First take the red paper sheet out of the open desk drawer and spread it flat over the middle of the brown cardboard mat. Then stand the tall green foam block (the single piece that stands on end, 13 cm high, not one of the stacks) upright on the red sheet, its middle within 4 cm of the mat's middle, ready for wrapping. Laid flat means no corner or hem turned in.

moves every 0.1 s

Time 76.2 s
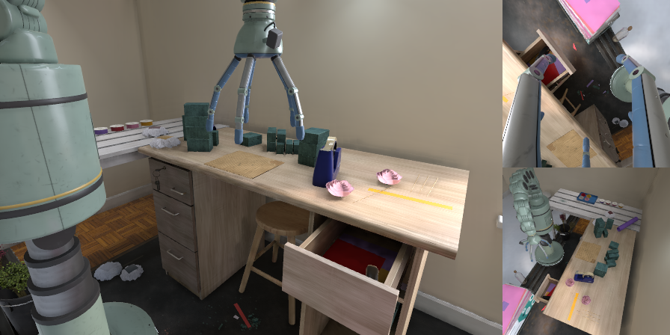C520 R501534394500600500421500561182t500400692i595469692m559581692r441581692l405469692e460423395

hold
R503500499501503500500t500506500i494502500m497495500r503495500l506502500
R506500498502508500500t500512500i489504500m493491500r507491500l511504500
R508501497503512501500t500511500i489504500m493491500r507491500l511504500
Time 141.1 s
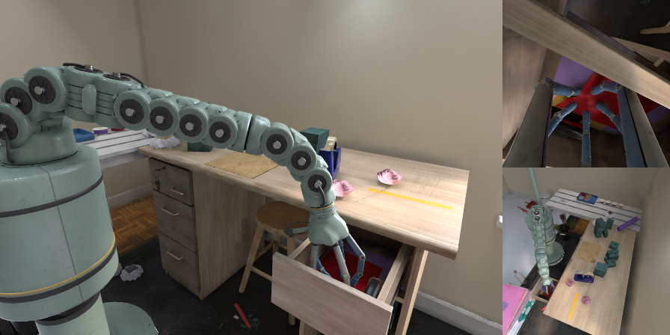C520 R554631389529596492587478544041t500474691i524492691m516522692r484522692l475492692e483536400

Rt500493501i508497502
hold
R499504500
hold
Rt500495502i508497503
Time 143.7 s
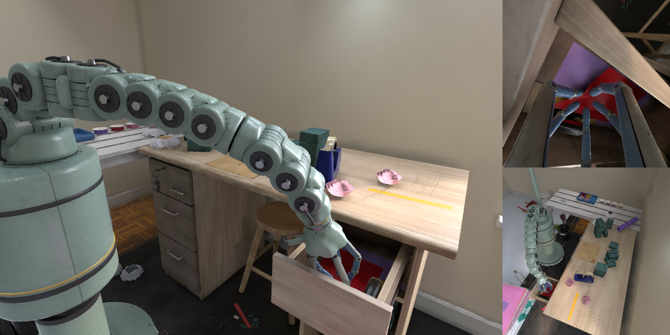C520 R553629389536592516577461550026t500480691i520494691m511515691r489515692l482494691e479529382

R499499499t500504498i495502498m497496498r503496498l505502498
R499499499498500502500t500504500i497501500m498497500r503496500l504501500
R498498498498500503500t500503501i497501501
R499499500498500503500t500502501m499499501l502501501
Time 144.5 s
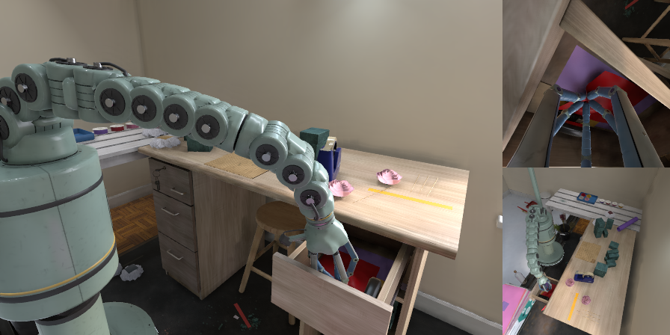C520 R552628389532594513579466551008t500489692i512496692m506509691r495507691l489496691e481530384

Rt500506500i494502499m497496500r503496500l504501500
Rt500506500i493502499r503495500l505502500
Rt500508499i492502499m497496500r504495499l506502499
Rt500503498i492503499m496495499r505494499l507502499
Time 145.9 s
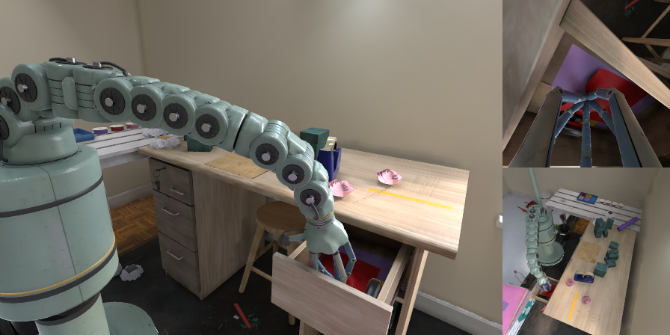C520 R551628388532594513579466551001t500491693i510497693m504506694r497504694l493498694e480530384

R499492499501500500500
R499487499502500500500r508489494
R498485498502500500500
R498485499502499499500t500509497
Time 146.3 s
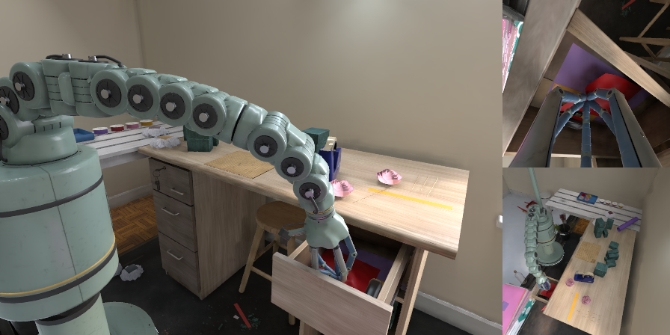C520 R551623388532593515579465550001t500491693i509497693m504506694r497504694l492498694e480525383

R498483499502499499500
R499485499
R499493499501500500500
hold
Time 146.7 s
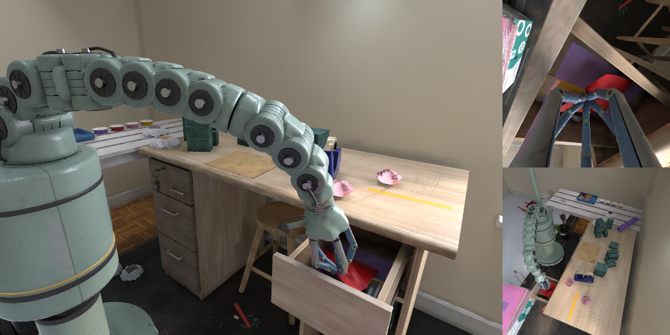C520 R551618388534593517578463550001t500491693i509497693m504506694r497504694l492498694e479519381

R500501500
hold
hold
hold
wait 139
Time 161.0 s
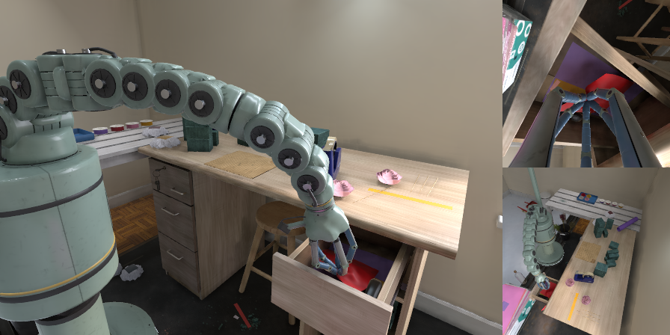C520 R551618388533593517578463550001t500491693i509497693m504506694r497504694l492498694e479520381

R498492498501500499500
R496483496502499499500
R494476494503498498500
R493475492504498497500
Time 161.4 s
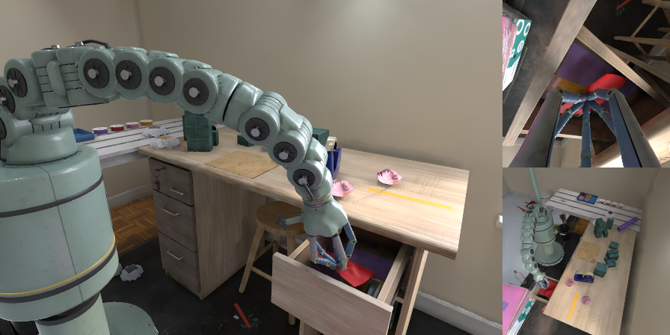C520 R549612387535592519577460550001t500491693i509497693m504506694r497504694l492498694e477513379

R488476489504497497500
R487473487504496497500
R483474488504496499500
R483474488504496499500
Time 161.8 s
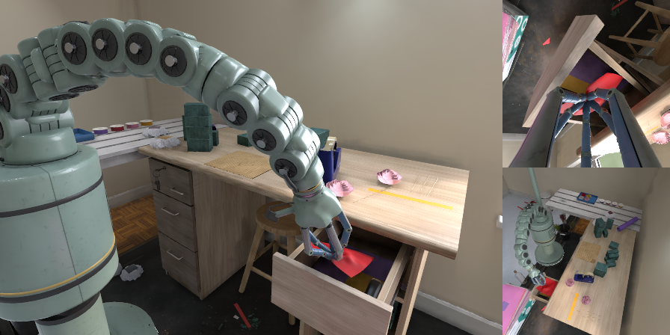C520 R544601382539589526572454551001t500491693i509497693m504506694r497504694l492498694e471502372

R481473489503497501500
R480471489503497502500
R481470490502497502500
R481476492502498503500
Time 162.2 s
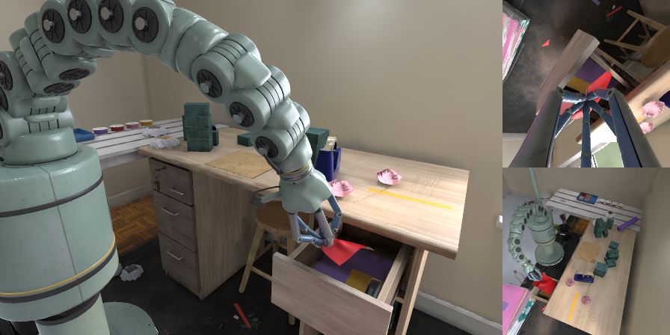C520 R536589378537588530571452552001t500491693i509497693m504506694r497504694l492498694e465491367

R488486496
hold
hold
R501500499500499501500
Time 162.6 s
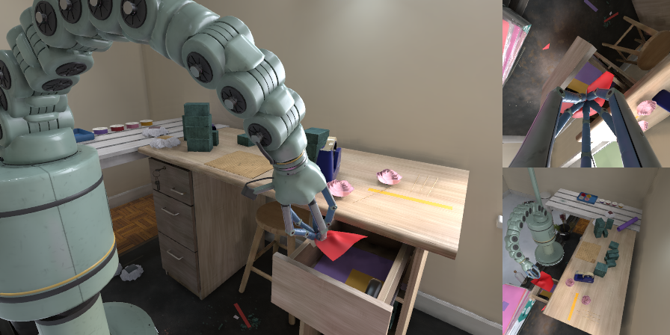C520 R532586377535588531571453552001t500491693i509497693m504506694r497504694l492498694e463488366

hold
hold
R499500501
hold
hold
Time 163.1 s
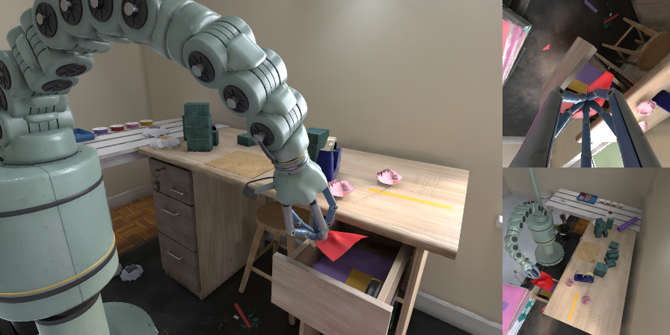C520 R532586376535588532571453553001t500491693i509497693m504506694r497504694l492498694e464488366

R494490507500499501500
R489478514499498501500
R485471521498497501500
R484469525498497501500
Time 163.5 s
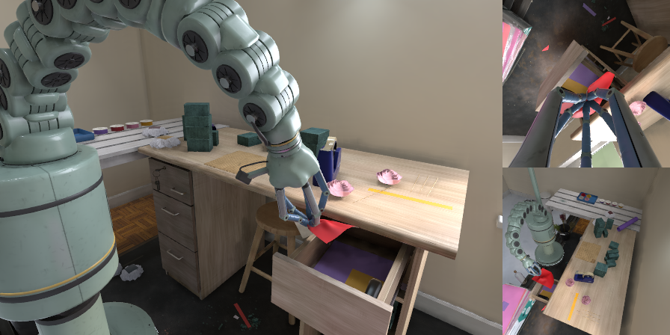C520 R528578381534589531570454555001t500491693i509497693m504506694r497504694l492498694e460479370

R482471530498497502500
R484472534498497502500
R483479540498498503500
R483481545498498502500e488478544
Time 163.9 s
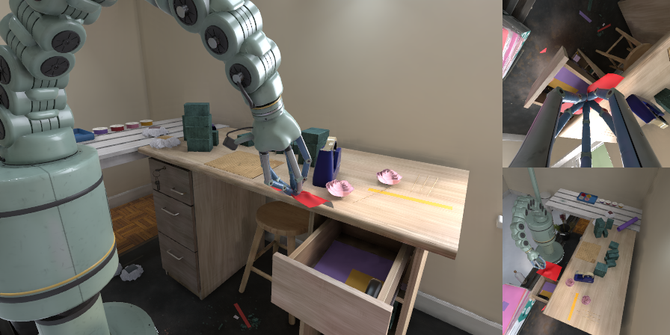C520 R521567396531590529569457558001t500491693i509497693m504506694r497504694l492498694e454467383

R482486549
R483490550499499502500
R484493553
R485494552500500502500
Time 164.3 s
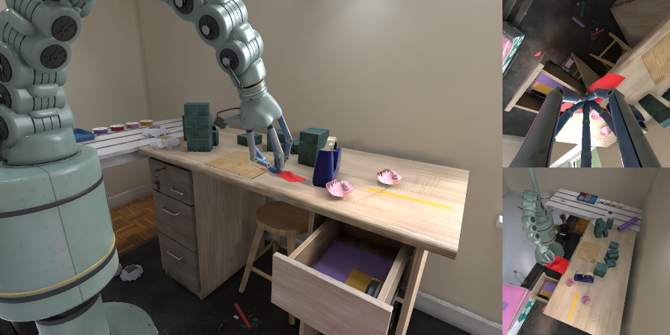C520 R513563417530591528569459560001t500491693i509497693m504506694r497504694l492498694e448460402

R484495551
R483496551
R483497552499499501500
R483499552
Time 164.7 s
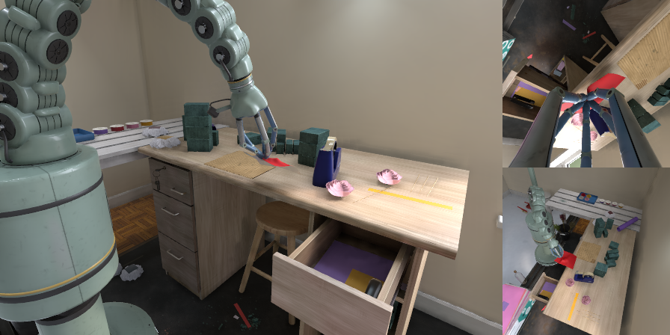C520 R506561438529592528569460560001t500491693i509497693m504506694r497504694l492498694e442457420

R482500551500500501500e484501543
R482501550
R483502551
R483503551
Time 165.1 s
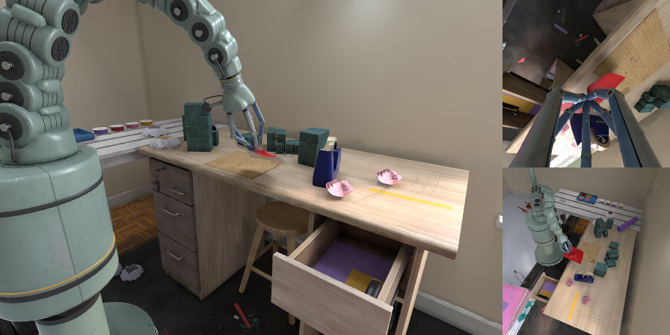C520 R498562460528592527570461560001t500491693i509497693m504506694r497504694l492498694e434457437

R483504550
R483506549500499501500
R484508547
R485509544500500501500
